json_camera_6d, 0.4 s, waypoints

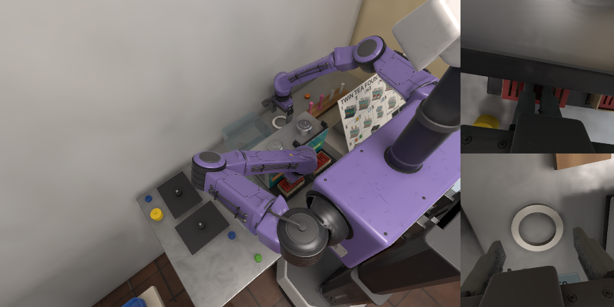R 247 -184 1217, 13 54 83, 58 64 -51, 94. L 250 104 1013, 3 40 92, 80 -56 21, 11. Base. Camera 1004, -13 -54 -83
{"right": {"position": [0.247, -0.184, 1.217], "rotation": [0.803, -0.547, 0.236, 0.582, 0.637, -0.506], "gripper": 0.094}, "left": {"position": [0.250, 0.104, 1.013], "rotation": [-0.603, -0.724, 0.336, 0.797, -0.564, 0.215], "gripper": 0.011}, "base": [0.000, 0.000, 0.000]}

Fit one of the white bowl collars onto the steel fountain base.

{"right": {"position": [0.252, -0.162, 1.252], "rotation": [0.803, -0.547, 0.238, 0.583, 0.636, -0.506], "gripper": 0.094}, "left": {"position": [0.252, 0.112, 1.023], "rotation": [-0.607, -0.732, 0.311, 0.794, -0.575, 0.196], "gripper": 0.008}, "base": [0.000, 0.000, 0.000]}
